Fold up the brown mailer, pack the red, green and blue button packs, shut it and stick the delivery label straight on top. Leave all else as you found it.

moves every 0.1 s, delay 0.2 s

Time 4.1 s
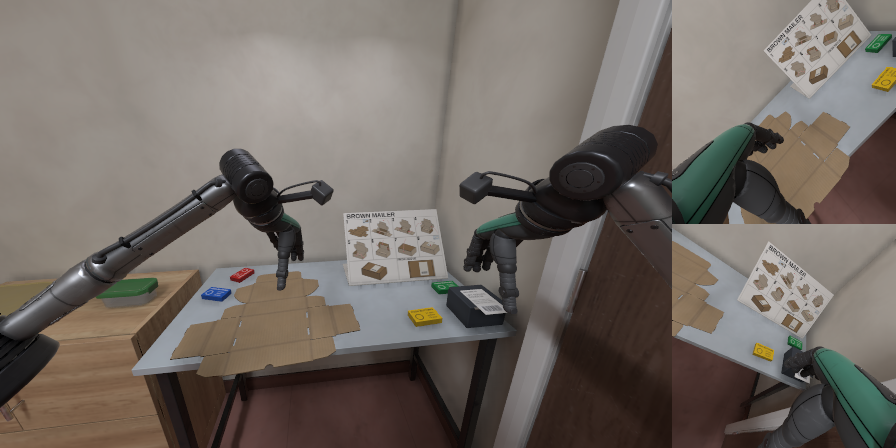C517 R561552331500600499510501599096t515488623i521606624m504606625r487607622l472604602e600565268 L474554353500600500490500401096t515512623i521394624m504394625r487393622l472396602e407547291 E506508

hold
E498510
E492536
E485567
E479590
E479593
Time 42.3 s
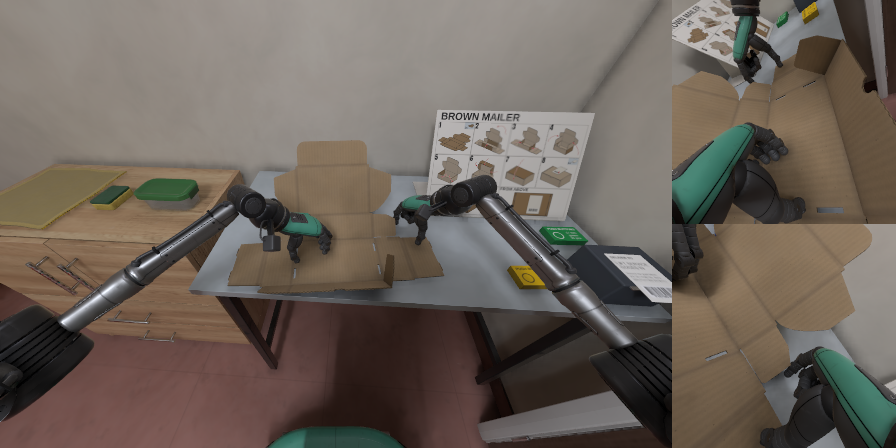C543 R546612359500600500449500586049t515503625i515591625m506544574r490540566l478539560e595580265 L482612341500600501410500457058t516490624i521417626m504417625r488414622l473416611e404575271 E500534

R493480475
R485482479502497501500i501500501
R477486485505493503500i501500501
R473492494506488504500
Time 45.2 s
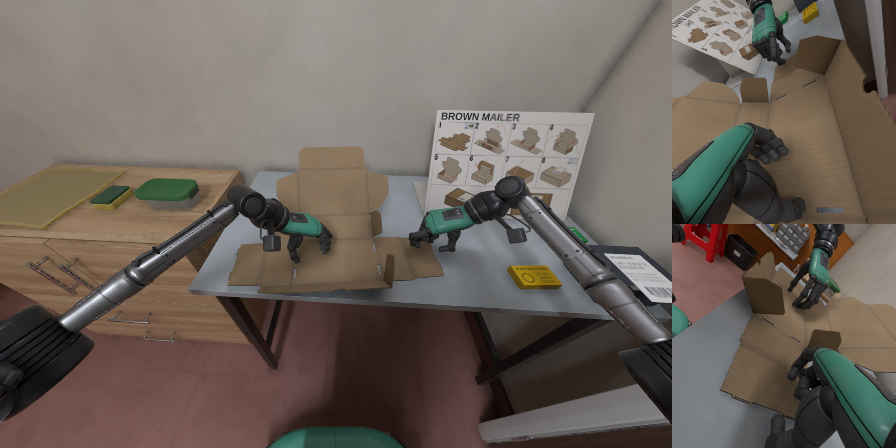C543 R559614344492600502401491512030t516516607i516578608m506544574r490540566l479539560e601575263 L482612341500600501410500457058t516490624i521417626m504417625r488414622l473416611e404575271 E500534

R500501500499500500500
hold
hold
hold
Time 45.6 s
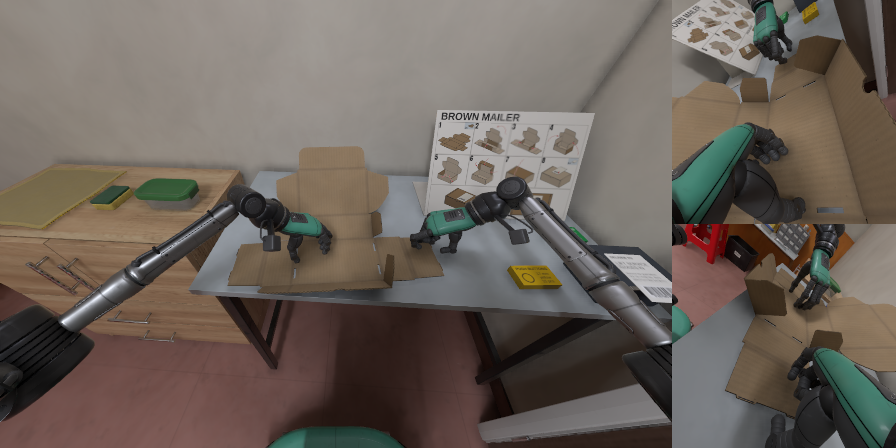C543 R559614343491600501401491512030t516516607i516578608m506544574r490540566l479539560e602575263 L482612341500600501410500457058t516490624i521417626m504417625r488414622l473416611e404575271 E500534

hold
hold
R499501501
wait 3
R500502502
R500505502
R500507502
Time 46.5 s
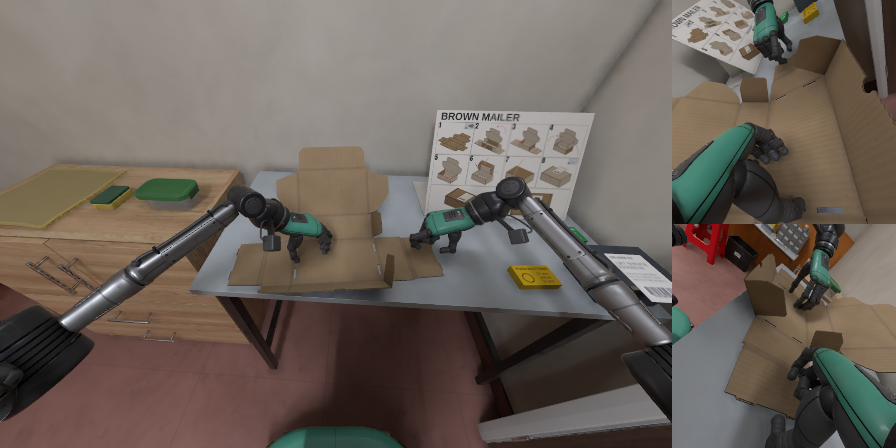C543 R559614343491600501401491512030t516516607i516578608m506544574r490540566l479539560e602575263 L482612341500600501410500457058t516490624i521417626m504417625r488414622l473416611e404575271 E500534

R500507502
R500507502
R500507502
R500507502
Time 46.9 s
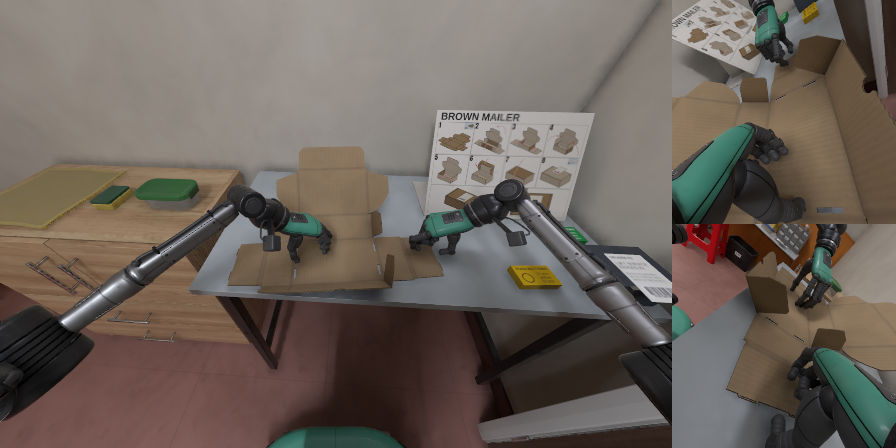C543 R559616343491600501401491512030t516516607i516578608m506544574r490540566l479539560e601576263 L482612341500600501410500457058t516490624i521417626m504417625r488414622l473416611e404575271 E500534

R500501501
hold
hold
hold
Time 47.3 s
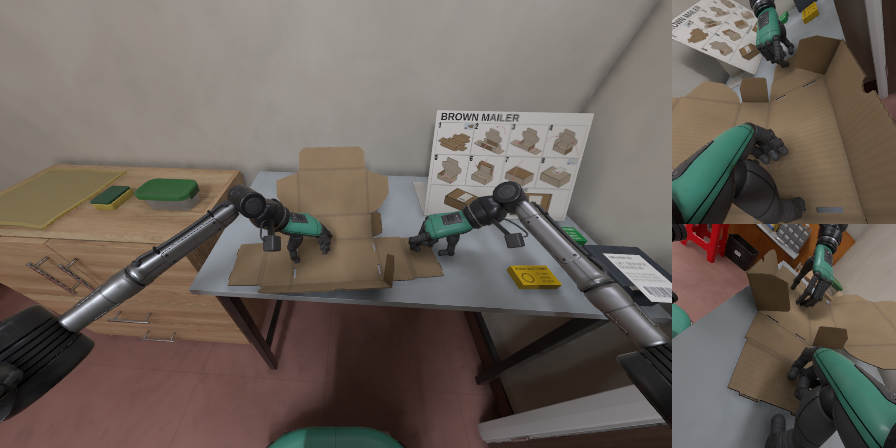C543 R559617343492600501401492512030t516516607i516578608m506544574r490540566l479539560e601576263 L482612341500600501410500457058t516490624i521416626m504416625r488414622l473416611e404575271 E500534

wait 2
R498501502
R496501502
R494501501
R494501501500499500500
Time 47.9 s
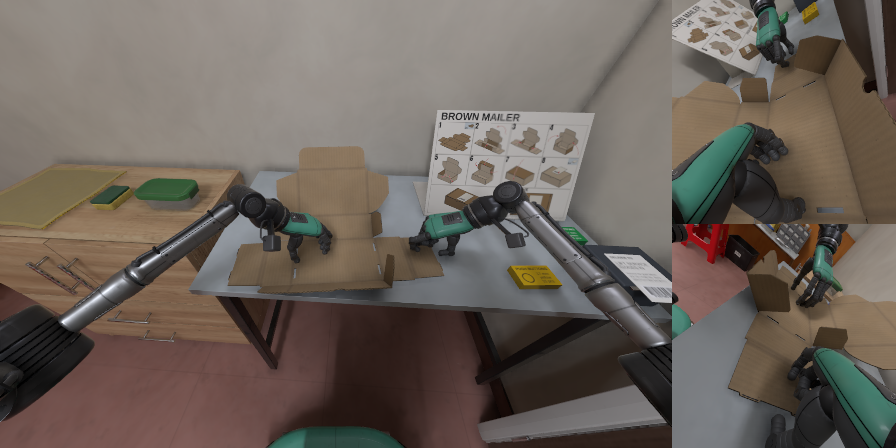C543 R559617343491600501401491512030t516516607i516578608m506544574r490540566l479539560e601576263 L482612341500600501410500457058t516490624i521417626m504417625r488414622l473416611e404575271 E500534

R494501501
R494501501
R494501501
R500501502
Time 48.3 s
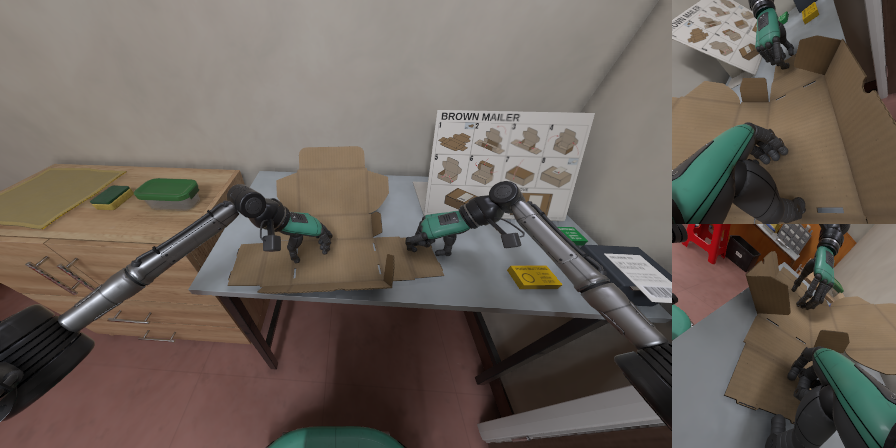C543 R557617343492600501401492511030t516516607i516578608m506544574r490540566l479539560e600577263 L482612341500600501410500457058t516490624i521417626m504417625r488414622l473416611e404575271 E500534

hold
Rt501501500
hold
hold
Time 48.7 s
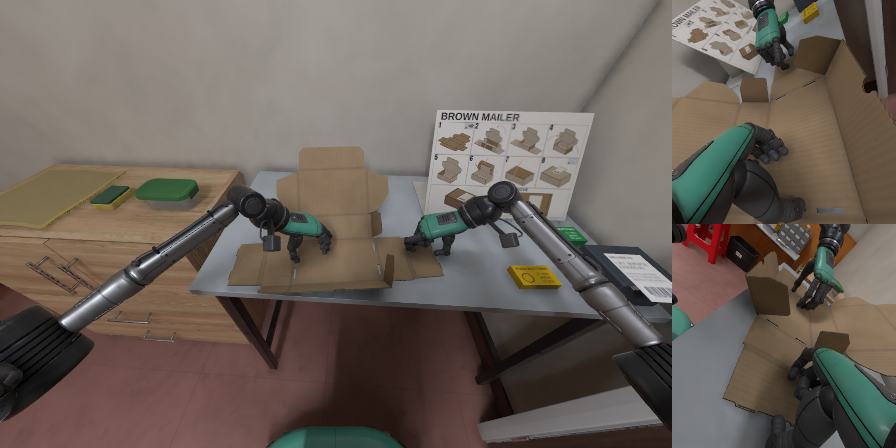C543 R556617343492600501401492511030t516516607i516578608m506544574r490540566l479539560e600577263 L482612341500600501410500457058t516490624i521417626m504417625r488414622l473416611e404575271 E500534

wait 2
R498501501500501500500t500501499
R497500501500501501500
R497496501500500503500
R496492501501500504500
R496488501501500507500
